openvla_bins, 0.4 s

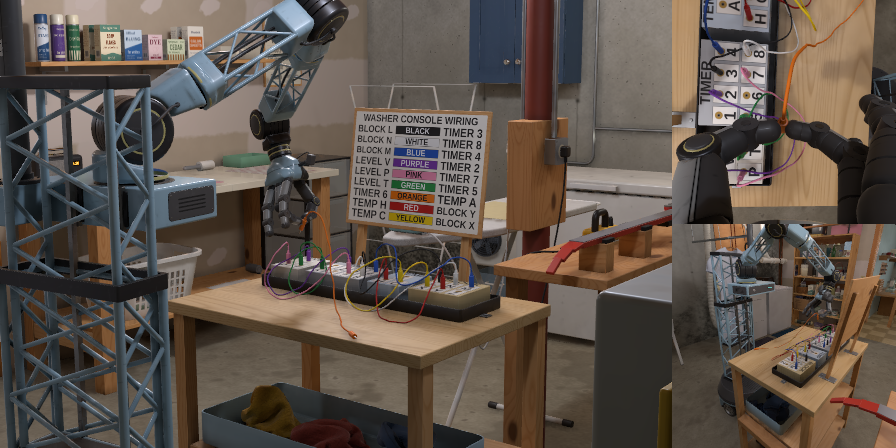R -87 -4 2580, 31 94 -16, -64 8 -76, 4, tips 0 -16 158, 30 95 176, 0 11 162, -30 95 176. Base. Camera 607, -1 -99 -16

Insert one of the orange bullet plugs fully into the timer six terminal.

180 152 145 96 135 80 0 128 128 128 128 128 128 128 128 128 128 128 128 128 128 128
